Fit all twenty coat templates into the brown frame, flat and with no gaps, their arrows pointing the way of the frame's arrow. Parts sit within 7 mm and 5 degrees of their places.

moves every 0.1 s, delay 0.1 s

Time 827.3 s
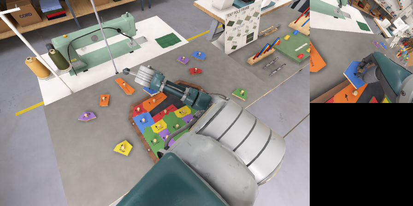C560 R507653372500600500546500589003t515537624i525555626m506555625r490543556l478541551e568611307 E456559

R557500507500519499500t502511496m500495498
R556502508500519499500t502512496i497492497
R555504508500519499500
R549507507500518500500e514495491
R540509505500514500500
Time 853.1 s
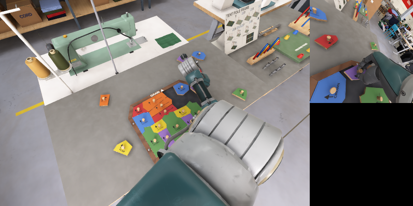C560 R564658371501600500598499522004t514535624i524556626m506553625r489543556l478542551e568621288 E456559

hold
hold
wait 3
R499499500
hold
R500499499
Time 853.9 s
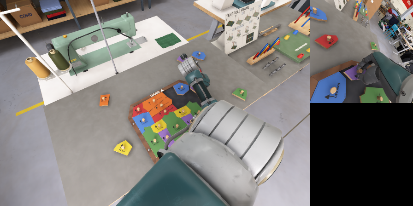C560 R564658372500600500598500522004t514535624i524555626m506553625r489543556l478542551e567621288 E456559

hold
hold
hold
R500503499500501500500
R501507500
R501509500500501500500
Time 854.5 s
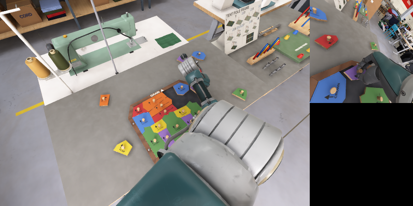C560 R564659372500600500598500521004t514535624i524555626m506553625r489543556l478542551e567622288 E456559

R501509499
R500510499
R500510499
R500509499
R499507499
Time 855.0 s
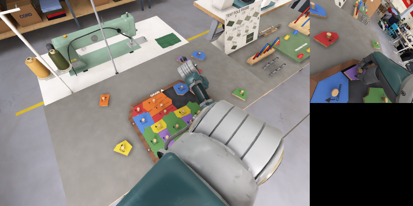C560 R565664372501600500598500520004t514535624i524555626m506553625r489543556l478542551e566623287 E456559

R499504501
R499501504
R499500505
R499500504
R500501502
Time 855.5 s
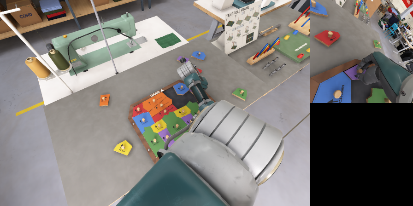C560 R564666374501600500598500520004t514535624i524555625m506553625r489543556l478542551e565623289 E456559

R500502501
Rt503509497i498493497
Rt503510497i498492497m500499499
Rt504511497
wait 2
R499502501500499500500
R499501501500498500500t503508498i498494498m500499500
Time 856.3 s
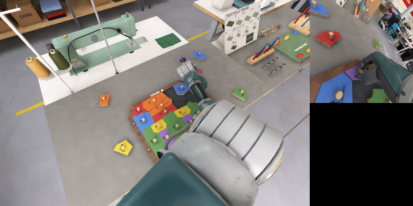C559 R564666375500600500598500521004t514535624i524554625m506553625r489543556l478542551e565623290 E456559

R499501501t501503499i499498499
Rt500499500i500501500m500501500
Rt500499500m500502500
Rt501498500i500502500m500502500
Rt501497500i500503500m500502500
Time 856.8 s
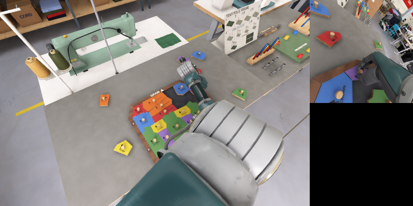C559 R564666375500600500598500522007t513533624i524555625m506555625r489543556l478542551e565622290 E456559

R499499500t501494500i500509500m500507500r500499501l500499501
R499490499t502492500i501512500m500511500r500499502l500500503
R499480499t502493500i500509500m500509500r500498506l500499503
R501473499500499499500t501499500i500503500m500504500r500499504l501498506e509493506
R502472501500497500500t500502500
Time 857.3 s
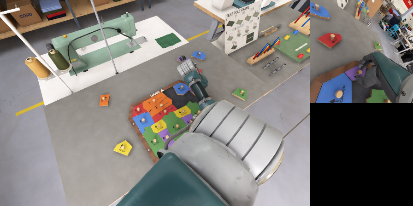C560 R564661375500600500597500522026t515525624i524567625m506566625r490541560l478541554e566621290 E456559

R503477507500492500500m500499500r500500502l500500503
R503484515500486500500l501500502
R505492524500477500500r500500502
R506497531500470500500r500500502l501500501
R507499535500466500500r500500502l500500501
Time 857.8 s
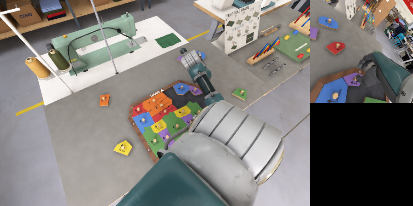C560 R566653383501600499588500547023t515528624i524566625m506565625r490541563l479539559e574615294 E456559

R507499538500463500500r500500502e523477511
R507499540501461500500r500500502e522475514
R507499540501462501500e518474517
R507502537501464501500
R506504533501467501500
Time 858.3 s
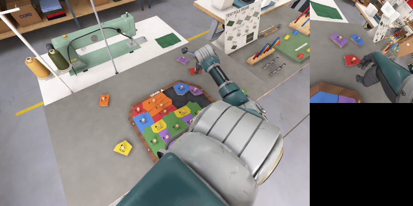C560 R570653403501600498541502591023t515528624i524566625m506565625r490541566l478539560e583603302 E456559

R505507527501474501500
R504509521502481501500
R502509513502487500500
R501507507501492500500
hold
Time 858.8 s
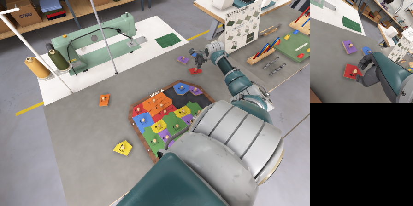C560 R572657415500600499504501600023t515528624i524566625m506565625r490541566l478539560e582597310 E456559

R500501499
hold
hold
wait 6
R500498497
hold
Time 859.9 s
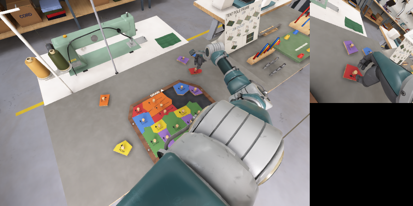C560 R572658416500600499502501600023t515528624i524566625m506565625r490541566l478539560e582597310 E456559

R500499498
hold
hold
R499503499
R499507499
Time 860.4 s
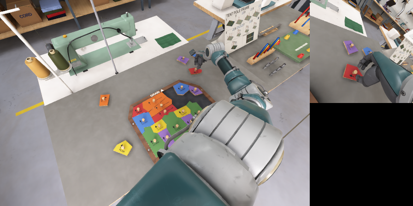C560 R572658415500600499502501600023t515528624i524566625m506565625r490541566l478539560e581598310 E456559

R499512499
R500514500
R500514499
R499512498t500501500i499499500m500498500
R499507498t500504500i499496500m500496500
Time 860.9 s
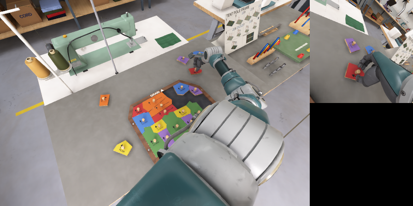C560 R572665416500600499502501600023t515528624i524566625m506565625r490541566l478539560e578600311 E456559

R500503499m500496500
Rt500503500i500496500m500496500
R500500498t500503500i500496500m500496500
Rt500503500m500496500
Rt500503500i500496500m500496500
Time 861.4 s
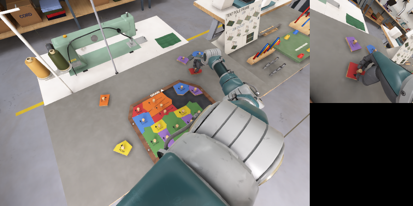C560 R572667416500600499502501600012t515533624i523560625m506559625r490541566l478539560e577600311 E456559

Rt500503500i500496500m500496500
Rt500503500i500496500m500496500
Rt500499500i500501500m500495500
Rt500502500i500499500m500500499
Rt501507498i499497499m500499499r500500499l501500499
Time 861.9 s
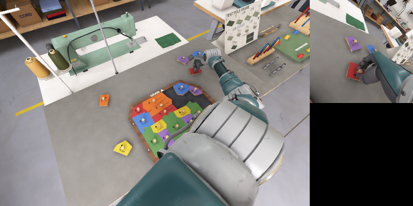C560 R572667416500600499502501600007t515533624i524558626m506553625r490541566l478539560e577600311 E456559

Rt501510497i499495498r500500497l501500497
Rt501506498
Rt501506498r500500497l501500497
Rm500498499r500500497l501500498
Ri499494499l501500498
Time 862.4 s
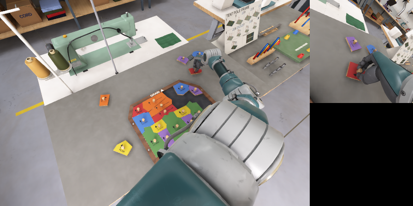C560 R572667416500600499502501600005t515536624i524558625m506554625r490540561l479539555e578600311 E456559

Rt501507498r500500497l500500498
Ri499494498l500500498
Rm500498499r500501497l500500498
R500498498t501508498l500501498
R500492498r500501498
R500484498i499494498r500501498l500501499
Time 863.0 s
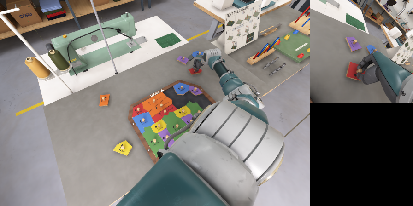C560 R572667416500600499502501600004t515536624i524557625m506553624r490541558l479540552e578600311 E456559

R499475496500501500500t501508498i499493498m500497499l500501499
R498471492500504500500t501509498r500501499
R495472485500508500500t502509497i498492497r499502499l500501499
R493478476500512500500t502510497i498491497
R490487466500519500500
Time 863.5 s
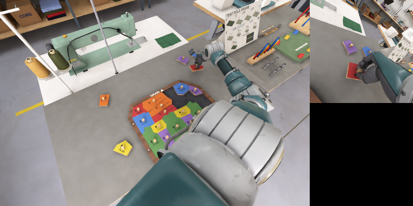C560 R570653411500600499513501599003t515537624i524557626m506552624r490543556l478542551e584598305 E456559

R487495457500525500500
R485499451500529500500
R485500448500531500500
R485500446500532500500
R484501446499531500500e484523478
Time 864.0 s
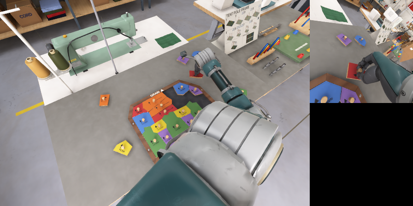C560 R564652389500600501555499583003t515537624i525557626m506552624r489543556l478542551e582611289 E456559

R484503450499529500500e483520482
R486506455499527500500e481519484
R488509464499522500500e481516487
R490511472499516500500e484513490
R493511481499511500500t503510497i497491497e489509493
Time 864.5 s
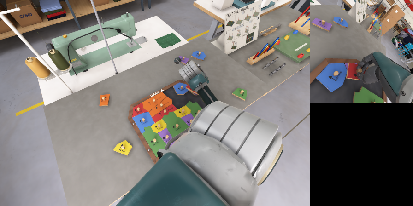C559 R558654367500600501587499549003t515537624i525557626m506552624r489543556l478542551e573620280 E456559

R496509488499507500500
R498505495
hold
hold
R499499499
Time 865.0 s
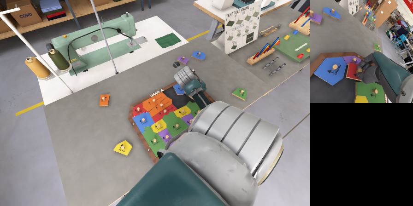C559 R556657363501600500591499542003t515537624i524557626m506552624r489543556l478542551e571622279 E456559

hold
hold
Rt503510497i498489496m500499500
hold
hold
hold
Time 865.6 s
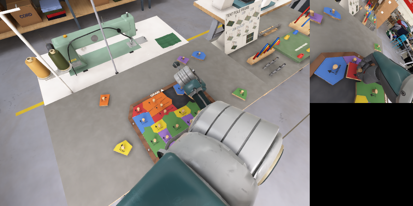C559 R556657363500600500591500542003t515537624i525557626m506552625r489543556l478542551e571622279 E456559

hold
R500500499
hold
hold
hold
hold
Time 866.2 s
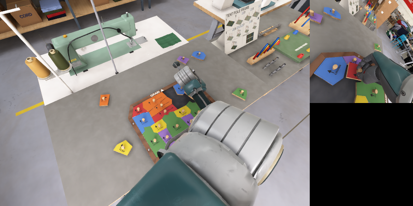C559 R556657363500600500591500542003t515537624i525557626m506552625r489543556l478542551e571622279 E456559

hold
Rm500501500
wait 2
R500504499500501500500
R500508499500502500500
R500509499500502500500
